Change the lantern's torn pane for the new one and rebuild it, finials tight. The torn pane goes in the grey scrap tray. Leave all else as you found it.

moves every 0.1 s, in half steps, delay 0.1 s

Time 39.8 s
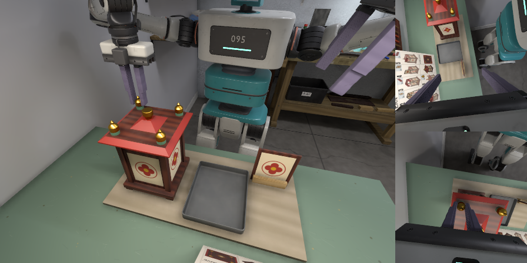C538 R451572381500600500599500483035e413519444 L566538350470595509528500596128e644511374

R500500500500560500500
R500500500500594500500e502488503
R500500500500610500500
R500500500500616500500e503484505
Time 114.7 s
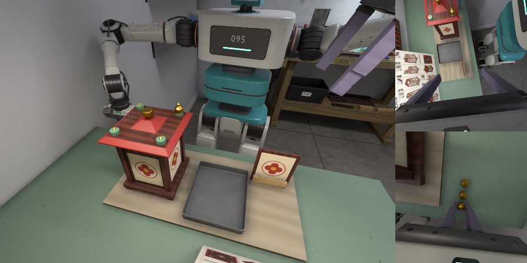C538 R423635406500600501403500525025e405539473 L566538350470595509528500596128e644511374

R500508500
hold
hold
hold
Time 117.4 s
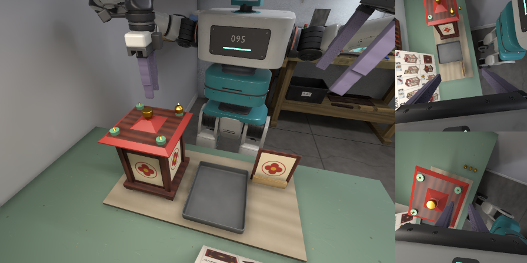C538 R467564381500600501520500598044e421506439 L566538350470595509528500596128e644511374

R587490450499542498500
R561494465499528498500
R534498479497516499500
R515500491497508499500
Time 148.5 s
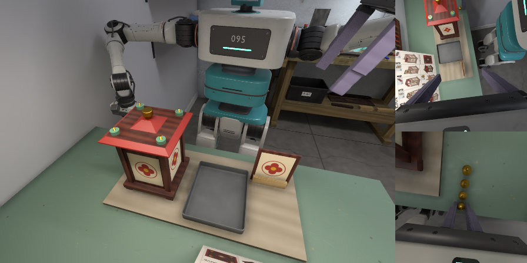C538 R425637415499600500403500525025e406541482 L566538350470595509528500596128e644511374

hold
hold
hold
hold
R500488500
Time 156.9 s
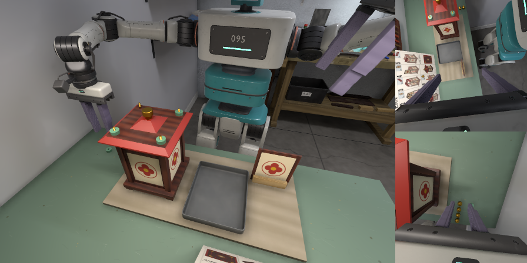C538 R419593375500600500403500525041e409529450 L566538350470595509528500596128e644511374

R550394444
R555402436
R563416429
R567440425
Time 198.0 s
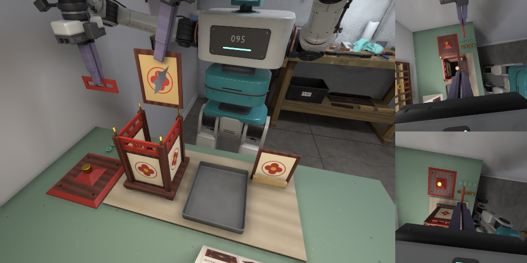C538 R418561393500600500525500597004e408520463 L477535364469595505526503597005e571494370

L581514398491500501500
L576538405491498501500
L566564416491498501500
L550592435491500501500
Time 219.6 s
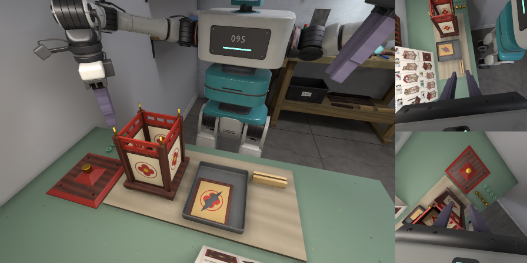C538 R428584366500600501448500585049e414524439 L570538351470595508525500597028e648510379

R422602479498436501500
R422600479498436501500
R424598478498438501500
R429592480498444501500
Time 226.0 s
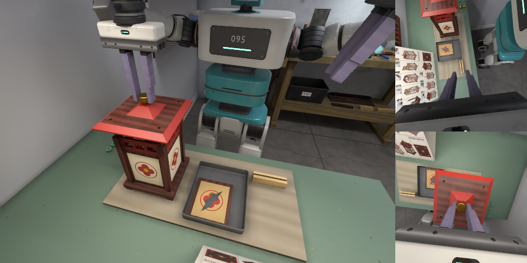C538 R462559361500600500403500526029e428510425 L570538351470595508525500597028e648510378

R500508500
R500510500
R500510500
R500510500
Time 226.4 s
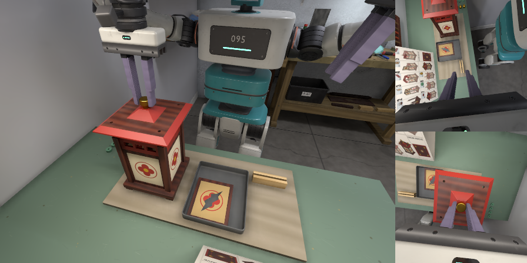C538 R462562360499600499403500526029e427511425 L570538351470595508525500597028e648510378

R501508502
R501508502
R500508500503500501500
R501508497
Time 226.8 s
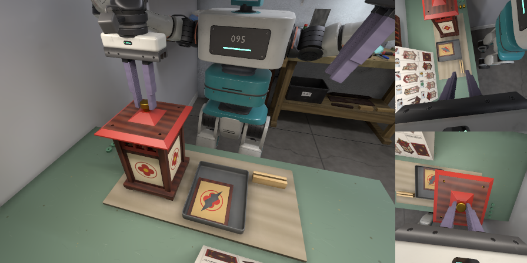C538 R462564361499600500403499526029e427512425 L570538351470595508525500597028e648510378

R501508497503500501500
R502508499501500502500
R502508499501500502500
R502510499
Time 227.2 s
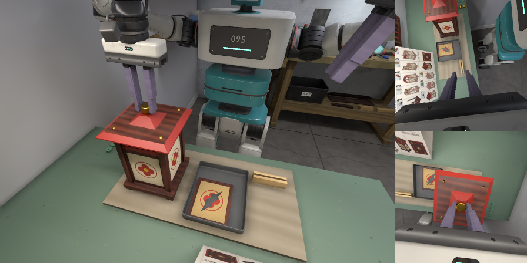C538 R462566360498600502403498526029e428513423 L570538351470595508525500597028e648510378

R500510500
R498506501
R498502504
hold
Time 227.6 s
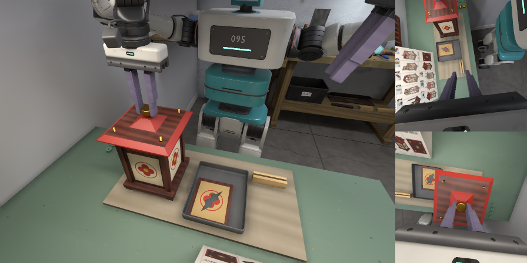C538 R462568360498600502403498526029e427514424 L570538351470595508525500597028e648510378

R499500503497500499500
R498502501
R500504500497500499500
R500506500499500498519
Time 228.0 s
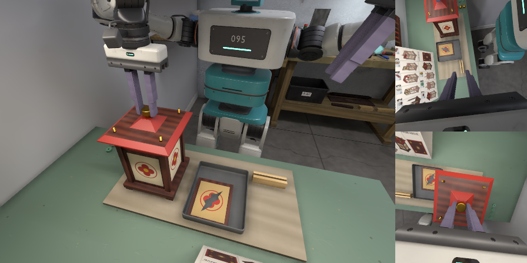C538 R462569361499600500403499526029e426515425 L570538351470595508525500597028e648510378

R500504500
hold
hold
hold
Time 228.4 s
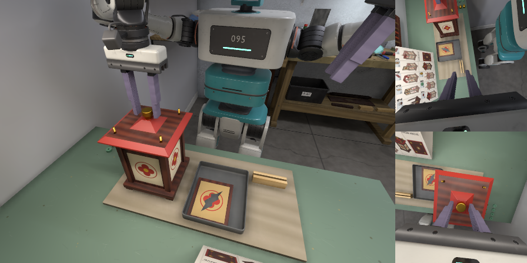C538 R462570361500600500403500526048e426515425 L570538351470595508525500597028e648510378

hold
R500488500
R498474501
R493458504
R485454509500500500492
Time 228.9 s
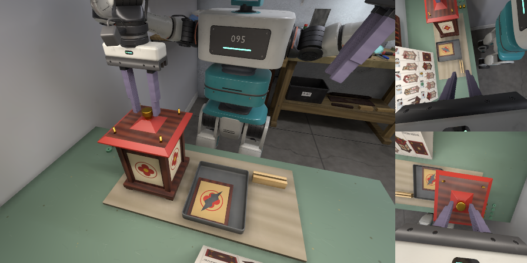C538 R462566361500600500403500526048e426513425 L570538351470595508525500597028e648510378

R456466524
R429486541
R409506550
R402522555e451520574
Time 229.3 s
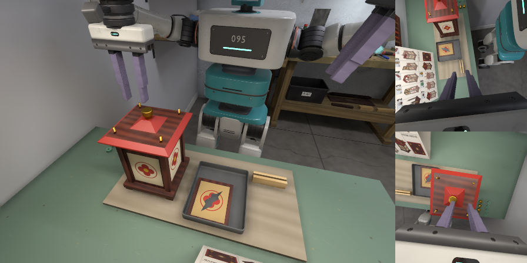C538 R451560367500600499403500526040e419514435 L570538351470595508525500597028e648510378

R402540555
R407554551
R418572545
R428588539
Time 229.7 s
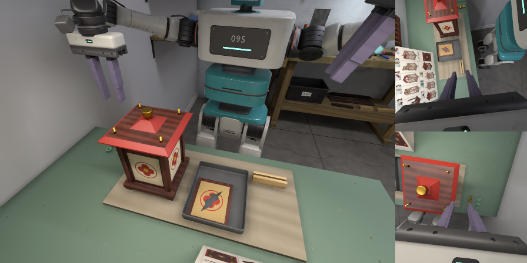C538 R430570379500600499403500526040e410522451 L570538351470595508525500597028e648510379

R441598533
R449604528
R451606527
R453606526
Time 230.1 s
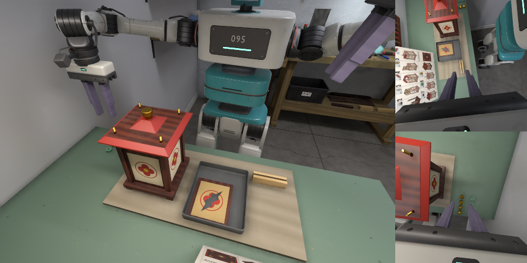C538 R417592386500600500403500526040e407531461 L570538351470595508525500597028e648510379

R453606526500500500500e495526526
R453604526
R458594523
R464582522
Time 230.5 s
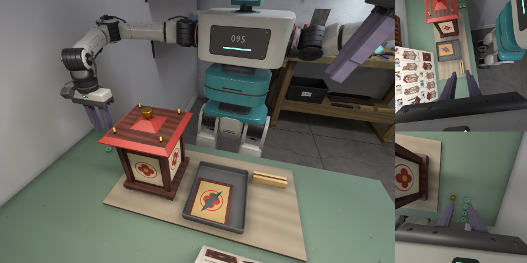C538 R407615391500600500403500526040e406537466 L570538351470595508525500597028e648510378

R477556512
R490532503
R498516501
R500508500
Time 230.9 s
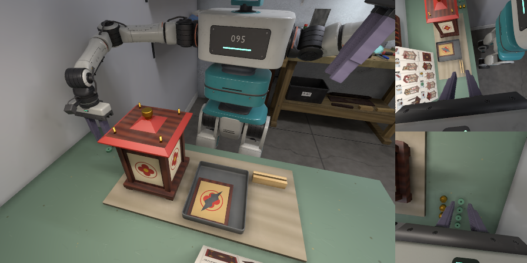C538 R403626393500600500403500526040e406540466 L570538351470595508525500597028e648510378

hold
hold
R500500500
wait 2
R501510502500498500494
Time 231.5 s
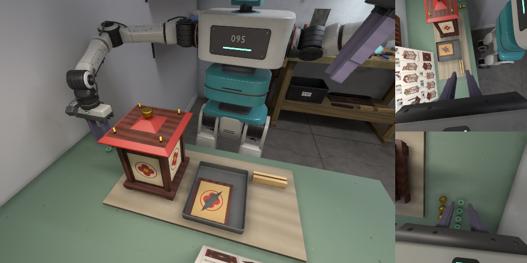C538 R403626393500600500403500526040e406540466 L570538351470595508525500597028e648510378

R501522502
R500536500500500500500
R499544498
R500538500
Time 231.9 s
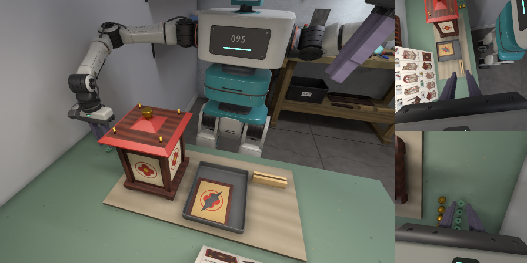C538 R403632394500600500403500525034e406542465 L570538351470595508525500597028e648510378

R500524500
R500510500
R500504500
hold
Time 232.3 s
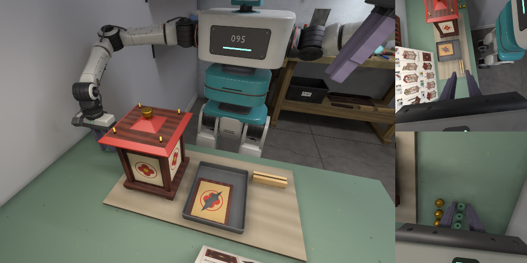C538 R403637394500600500403500525034e406543464 L570538351470595508525500597028e648510378

R500500500500500500483
hold
hold
hold
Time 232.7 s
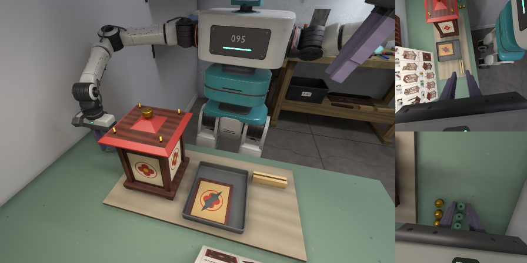C538 R403637394500600500403500525023e406543464 L570538351470595508525500597028e648510378

hold
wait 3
R500488500
R502472499
R505454497
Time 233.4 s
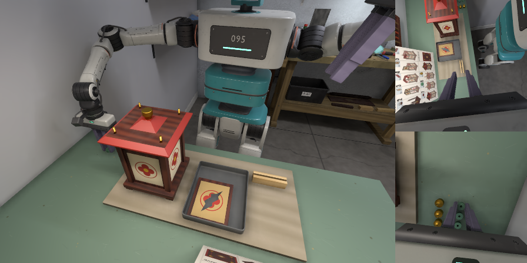C538 R403635394500600500403500525023e406542465 L570538351470595508525500597028e648510378

R511440491
R524428481e500474493 Le501500502
R536418471
R547408465
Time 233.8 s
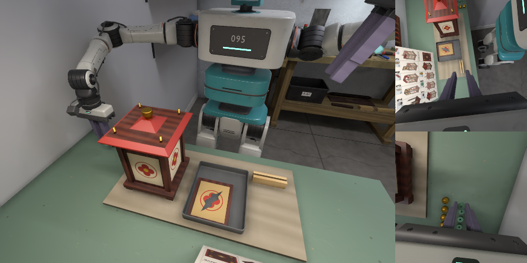C538 R407621391500600499403500525023e406538464 L570538351470595508525500597028e648510379

R553402463
R555398460
R555398460
R555398460e517454450
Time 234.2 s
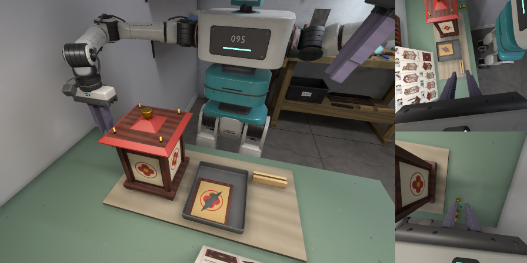C538 R418599382500600500403500525023e407531456 L570538351470595508525500597028e648510379

R554398458e520452448
R557402456
R564410452
R574422444
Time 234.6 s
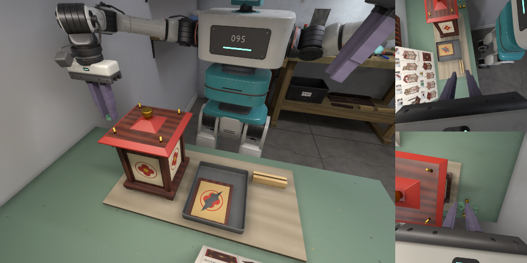C538 R429580374500600500403500525023e411523447 L570538351470595508525500597028e648509379

R582434439
R589450435
R592464432
R595484429
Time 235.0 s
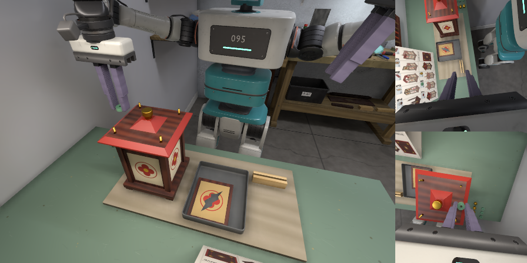C538 R449564360500600501403500525023e426514425 L570538351470595508525500597028e648510379

R595504429
R586518434e572496438
R572524445
R548520464
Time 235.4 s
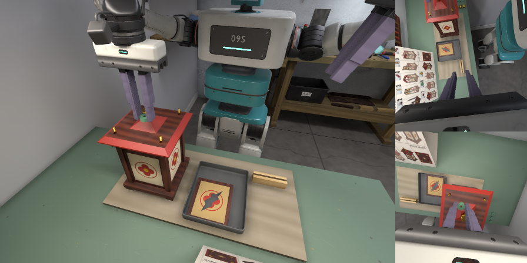C538 R468565345500600501403500525023e442513411 L570538351470595508525500597028e648510379

R527512479
R512506488
R506504494
hold
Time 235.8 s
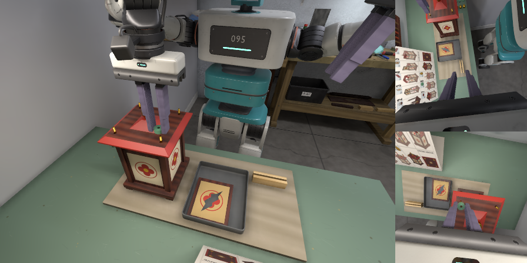C538 R474568341500600500403500525023e445514408 L570538351470595508525500597028e648510379

hold
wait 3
R500500500
R500504500
R500508500
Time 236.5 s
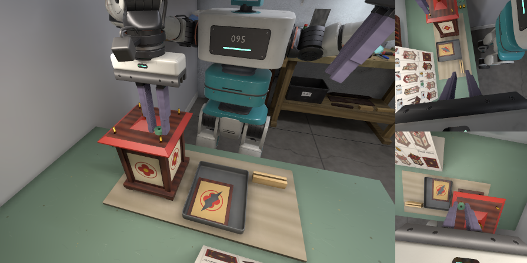C538 R474568341500600500403500525023e445514408 L570538351470595508525500597028e648510379

R500508500
R500508500
R500510500
R500510500
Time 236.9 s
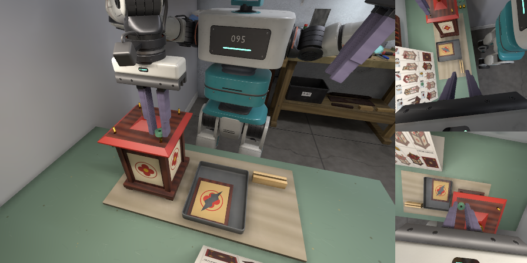C538 R474570340500600500403500525023e445515408 L570538351470595508525500597028e648510379

R500510500
R500510500
R500510500
R500510500
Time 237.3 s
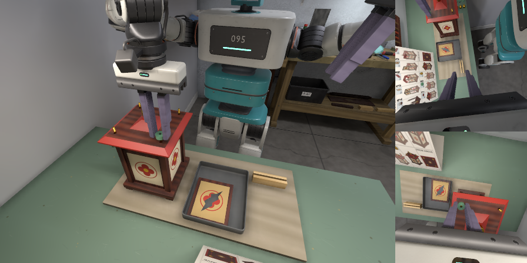C538 R474572341500600500403500525023e444516408 L570538351470595508525500597028e648510379

R500510500
R500510500
R500510500
R500510500
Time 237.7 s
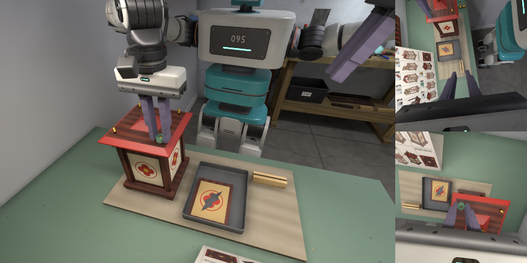C538 R474574340500600500403500525023e444517408 L570538351470595508525500597028e648510379

R500510500
R500508500500500500513
hold
hold
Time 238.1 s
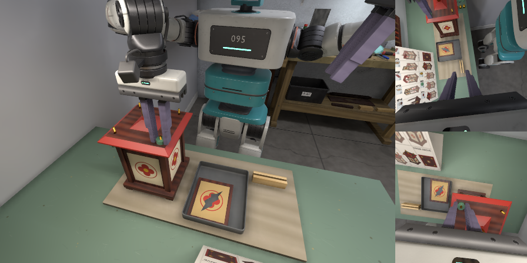C538 R474576340500600500403500525023e443518408 L570538351470595508525500597028e648510379

hold
hold
hold
R500486500
R498472501500500500504
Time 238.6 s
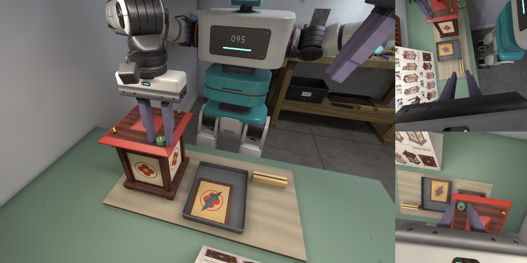C538 R474575340500600500403500525036e443518408 L570538351470595508525500597028e648510379

R492458510
R477450521
R453452542
R430464561
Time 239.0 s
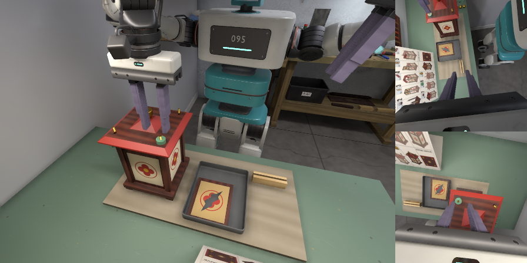C538 R469565345500600500403500525040e439513413 L570538351470595508525500597028e648510379

R415480575
R410494580
R410510583
R410524580
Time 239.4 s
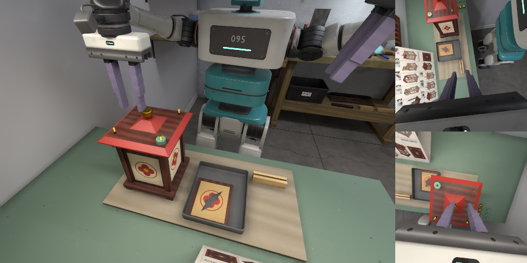C538 R450564362500600499403500525040e422514430 L570538351470595508525500597028e648510379

R413538576
R416552574e451530586
R425568569
R432580562
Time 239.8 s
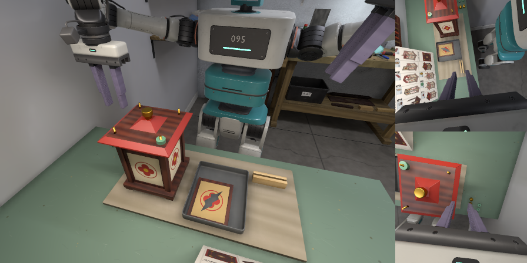C538 R432575378500600499403500525040e411522449 L570538351470595508525500597028e648510379

R441592552
R446598546
R450602544
R450604544
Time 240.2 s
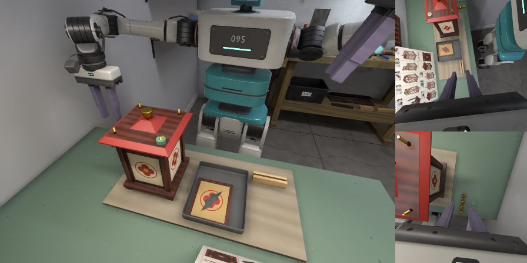C538 R420596389500600500403500525040e406532463 L570538351470595508525500597028e648510379

R451602543
R451600543
R456592539
R462580534
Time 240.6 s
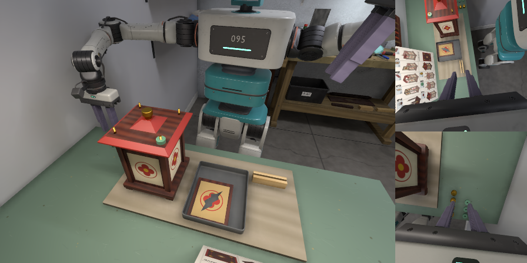C538 R409618398500600500403500525040e405538472 L570538351470595508525500597028e648510379

R474554523
R485530514e500500507
R492514507
R497506502
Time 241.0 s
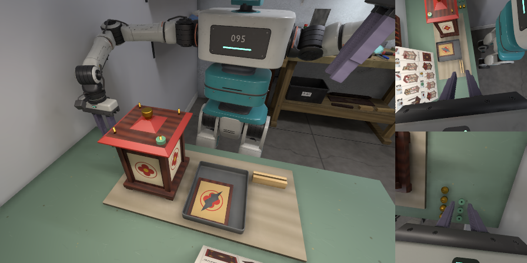C538 R405626402500600500403500525040e405539475 L570538351470595508525500597028e648509379

R498504501
hold
R500500500
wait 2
R500510500500500500494
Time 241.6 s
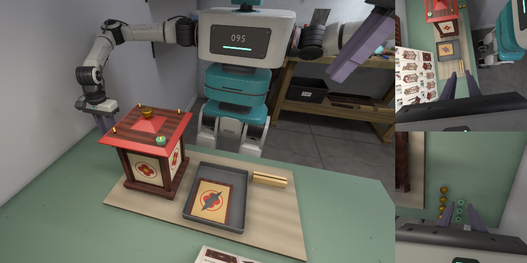C538 R405626402500600500403500525040e406540475 L570538351470595508525500597028e648509379

R500522500
R500536500
R502544499
R502538499
